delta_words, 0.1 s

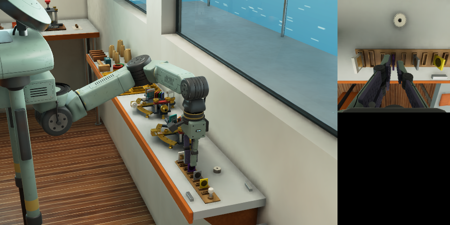R 82 721 1337, 0 100 -1, 32 -1 -95, 12. Base. Camera 776, 0 38 92, 100 -1 0

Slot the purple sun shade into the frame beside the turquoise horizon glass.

R down 12 tipaway 0 B500500500
